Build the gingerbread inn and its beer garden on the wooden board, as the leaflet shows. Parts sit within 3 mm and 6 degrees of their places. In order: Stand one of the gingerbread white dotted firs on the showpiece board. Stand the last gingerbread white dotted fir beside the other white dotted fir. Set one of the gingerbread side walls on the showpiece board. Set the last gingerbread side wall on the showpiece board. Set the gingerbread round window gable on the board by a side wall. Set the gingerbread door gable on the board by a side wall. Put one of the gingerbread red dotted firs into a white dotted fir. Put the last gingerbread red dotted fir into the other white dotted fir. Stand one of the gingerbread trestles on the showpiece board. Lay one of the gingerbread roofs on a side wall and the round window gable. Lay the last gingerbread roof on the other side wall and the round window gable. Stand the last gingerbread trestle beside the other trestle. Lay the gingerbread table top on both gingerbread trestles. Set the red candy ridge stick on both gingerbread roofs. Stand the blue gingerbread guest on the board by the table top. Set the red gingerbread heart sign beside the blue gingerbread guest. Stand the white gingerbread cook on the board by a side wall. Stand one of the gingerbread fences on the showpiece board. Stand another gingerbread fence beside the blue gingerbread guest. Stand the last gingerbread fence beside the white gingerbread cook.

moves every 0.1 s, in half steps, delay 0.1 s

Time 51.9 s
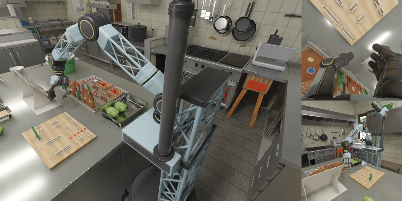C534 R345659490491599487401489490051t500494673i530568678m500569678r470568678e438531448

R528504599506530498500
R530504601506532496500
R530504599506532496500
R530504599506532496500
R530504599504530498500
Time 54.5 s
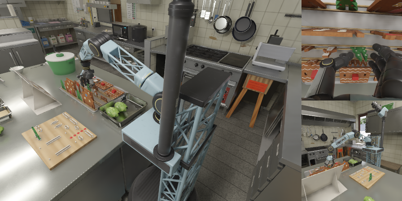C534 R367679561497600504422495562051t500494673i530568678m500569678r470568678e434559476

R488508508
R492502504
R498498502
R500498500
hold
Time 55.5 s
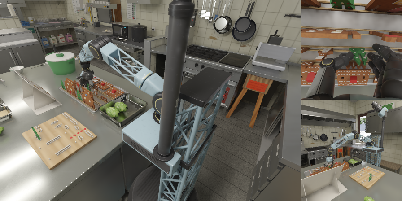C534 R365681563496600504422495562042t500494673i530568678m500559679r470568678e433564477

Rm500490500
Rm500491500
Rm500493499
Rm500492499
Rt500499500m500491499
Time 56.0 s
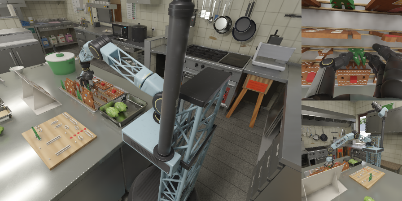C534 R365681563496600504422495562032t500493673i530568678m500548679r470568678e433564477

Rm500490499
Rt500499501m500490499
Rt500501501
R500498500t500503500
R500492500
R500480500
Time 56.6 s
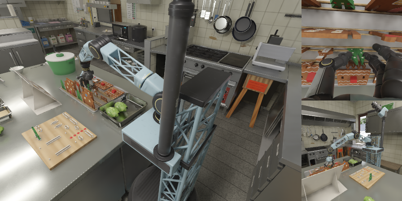C534 R365680563496600504422495562030t500490675i530568678m500544678r470568678e433563477

R500462500
R500452500
R500458500
R500470500
R500486500
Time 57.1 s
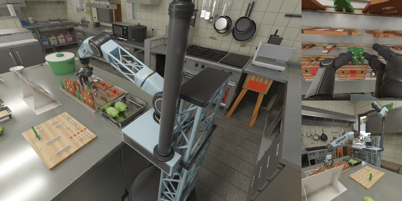C534 R365671563496600504422495562029t500491675i530568678m500543678r470568678e434559476

hold
hold
R500482500
R500460498
R498432492
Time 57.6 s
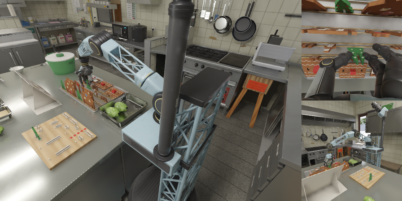C534 R365668563496600504422495562028t500491675i530568678m500543678r470568678e435557476

R493416480e507456474
R484424451e500450454
R473446421e494452442
R466472405e489458436
R464490401498498498500t500504497m500502500e487466436
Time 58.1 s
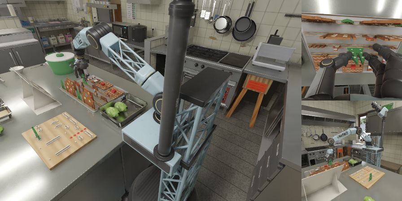C534 R361650552496600504422494562029t500491675i530568678m500543678r470568678e436545466

R466502399t500505495m500503499
R466508399t500506494m500503499
R466512399t500506495m500500499
R464514399t500504498m500496500
R464518399498500498500t500502501m500492500
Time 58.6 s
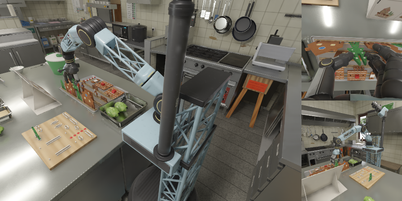C534 R352651525497600503422495562031t500495670i530568678m500549678r470568678e433537450

R466520399
R466518401e484500443
R466518399
R464518399
R466518401498500498500
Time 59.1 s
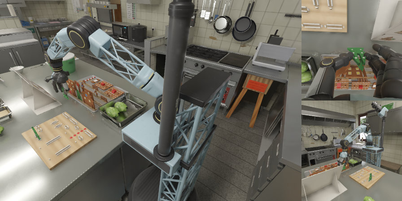C534 R342656497497600502422496562029t500494672i530568678m500547678r470568678e429536434

R466518401
R466518401
R466518399500498500500
R466518399
R466518401e484516443
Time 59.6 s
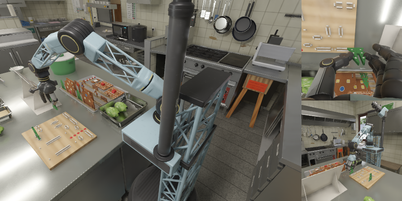C534 R333661470498600502421497562028t500494672i530568678m500546678r470568678e426538421

R466518401498500498500
R466518403
R468522409
R473524423t500499500m500498500
R482526441t500498501m500496500
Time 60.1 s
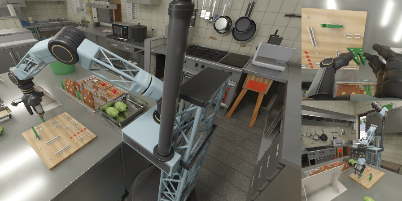C534 R324666443499600501421499562029t500494673i530568678m500546678r470568678e421544407

R489526468t500497501m500494500
R496522488t500497502m500493500
R500512498m500492499
R502504502t500501500
hold
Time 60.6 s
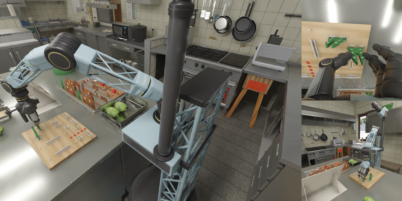C534 R321672434499600501421499561031t500489675i530568678m500544678r470568678e419548403

hold
hold
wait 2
R498500500502500502500
R496502502504500502500
R496506502504500502500
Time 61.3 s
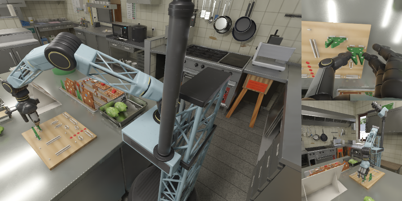C534 R321672435499600502421498561030t500489675i530568678m500543678r470568678e419547403

R496512502
R498514502502498502500
R500510500
R502504500500500502500
hold
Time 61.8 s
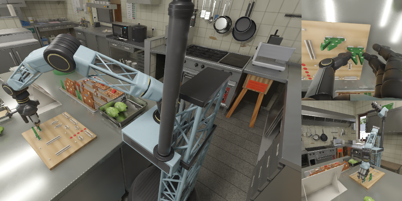C534 R320675435497600504421495561030t500489675i530568678m500543678r470568678e419549402

hold
R500500500
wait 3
R500502500
R500504500
hold
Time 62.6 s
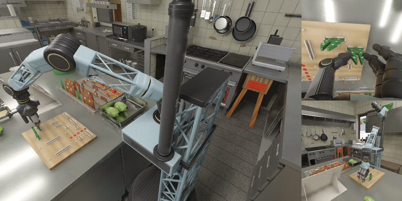C534 R320676435497600504421495561030t500489675i530568678m500543678r470568678e419549402

R500500500
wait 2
Rt500491501m500510500
hold
Rt500492500m500510500
Rt500496500m500510500
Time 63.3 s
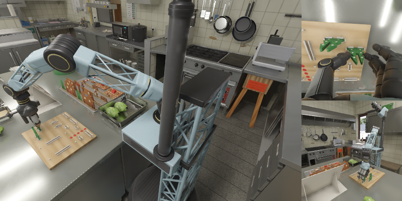C534 R320676435497600504421495561041t500484676i530568678m500549678r470568678e418549402

Rt500501500m500505500
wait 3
Rt500501500
hold
hold
R500486500
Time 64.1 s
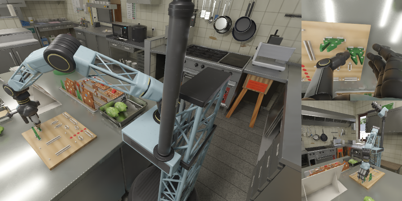C534 R320676435497600504421495561050t500483676i530568678m500557678r470568678e418549402

R500468500
R502442500
R504428506500502498500
R513436534500514498500
R525460563502526500500e512478510
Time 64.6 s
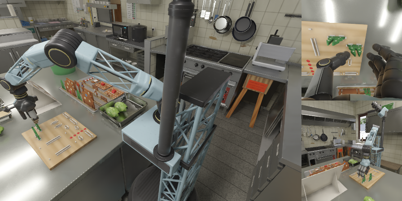C534 R320665435497600504421495561050t500483676i530568678m500557678r470568678e422543402

R531482579502534500500e509486514
R535496581500536500500e503492520
R535502583500536500500
R535500585502536500500
R535500583502536500500
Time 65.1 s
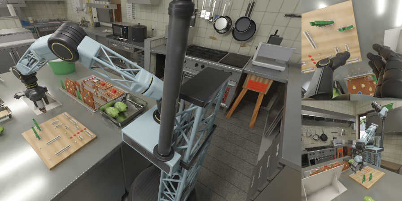C534 R329660456498600505443494582050t500483676i530568678m500557678r470568678e424539407

R535500583502534500500
R535502581502534500500
R535500583502536500500
R535500581502536500500
R535502583502536500500
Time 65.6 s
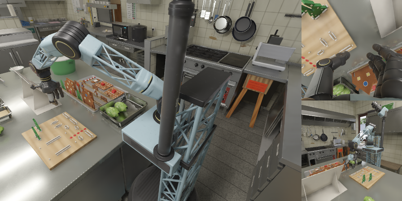C534 R338660478500600507474493596050t500483676i530568678m500557678r470568678e424539415

R535502581502536500500e495514524
R535502581502534500500
R537500579502534500500
R537500581502536500500
R537500581502536500500
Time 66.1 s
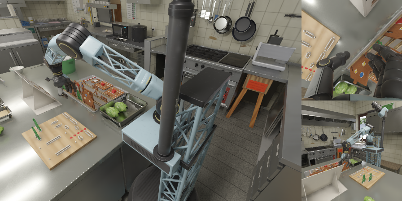C534 R348660500503600508508492599050t500483676i530568678m500557678r470568678e423542423

R535502579502536500500
R535500579502536502500
R537500579502534502500
R537502577502534500500e493524536
R533506571502532500500e493528534
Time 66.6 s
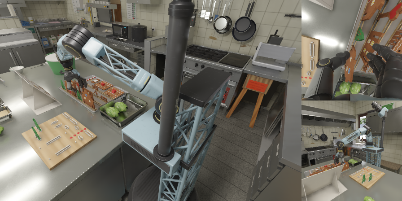C534 R357660522505600508541491591050t500483676i530568678m500557678r470568678e422547434

R526508561502526500500
R524512549502522500500
R515514531502514500500
R509516516500508500500
R502510506
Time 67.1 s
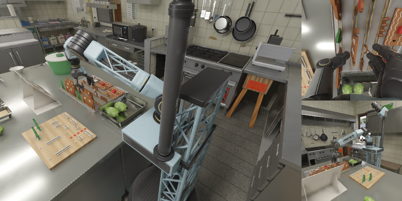C534 R364663537507599508561489579050t500483676i530568678m500557678r470568678e421553442

hold
hold
hold
R500500500t500508498i500491501m500490500r500491501
Ri500490501r500490501
Ri500490501m500490500r500490501
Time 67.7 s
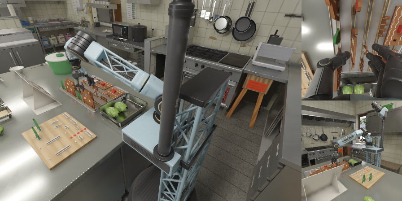C534 R364665538507599508562490578043t500486675i530565678m500552678r470564678e421554443

Ri500490500m500491499r500490500
Ri500490500m500492500r500490500
Ri500490500m500493500r500490500
Ri500490500m500494501r500490500
Ri500490499m500496500r500490499
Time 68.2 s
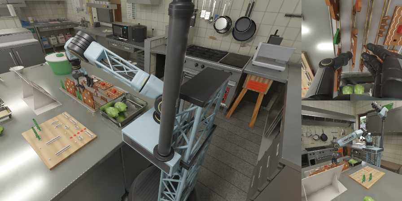C534 R364665538507599508562490578026t500491674i530550679m500540678r470549679e421554443

Ri500490499r500490499
Ri500492500r500492500
Ri500495500r500495500
Ri500497500
R500502500
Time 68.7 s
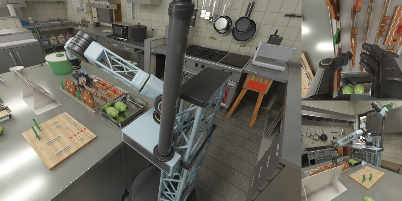C534 R364665538507599508562490578023t500491674i530538678m500537678r470538678e421554443

R502508500
R504518502
R504532502
R502540502
R502538502
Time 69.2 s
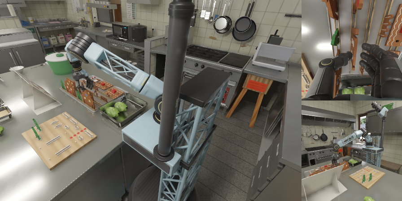C534 R365670538507599507562490578023t500491674i530537678m500537678r470537678e420556444

R504532502
R506518504502500502500
R506506508
R504498506
hold
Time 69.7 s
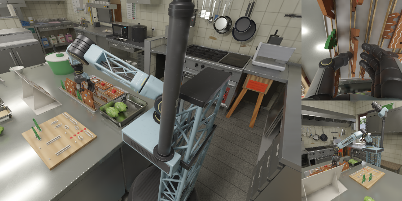C534 R366675539506599508562489578023t500491674i530537678m500537678r470537678e419558445

hold
hold
Ri500496501m500496501r500496501
hold
Ri500496501m500496501r500496501
Ri500496501m500496501r500496501
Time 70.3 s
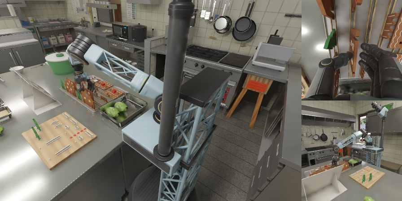C534 R366675539506599508562489578020t500491674i530534679m500534679r470534679e419558445

Ri500495501m500495501r500495501
Ri500495501m500495501r500495501
Ri500494500m500494500r500494500
Ri500493499m500493499r500493499
Ri500493499m500493499r500493499
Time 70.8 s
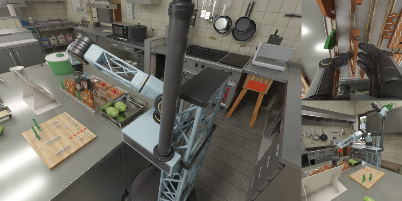C534 R366675539506599508562489578013t500491674i530527680m500527680r470527680e419558445

Ri500493499m500493499r500493499
Ri500493499m500493499r500493499
Ri500493499m500493499r500493499
Rt500501500i500494499m500493499r500494499
Rt500502500i500493499m500493499r500493499
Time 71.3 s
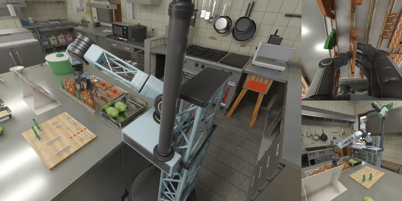C534 R366675539506599508562489578005t500490674i530518679m500518679r470518679e419558445

Rt500504499i500492498m500493498r500493498
Rt500505499i500491497m500492497r500492497
Rt500507498m500492497r500491497
Rt500509497m500492497
R502498500t500511496i500493497r500492497
R502490500
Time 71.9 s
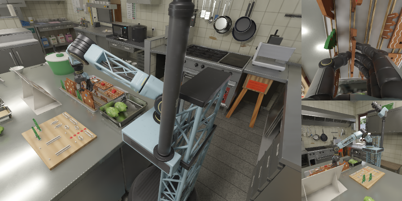C534 R366675539506599508562489578003t500489675i530515679m500515679r470515679e419558445

R500476502
R500458502
R500450500
R500458498e504484492
R500472500e500494494
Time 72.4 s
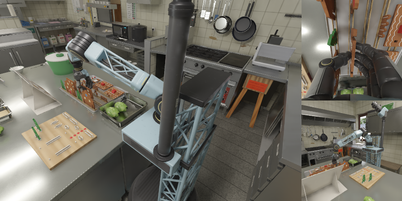C534 R366668540506599509562489578003t500489675i530515679m500515679r470515679e421554444

R500488502
hold
hold
hold
R500480500
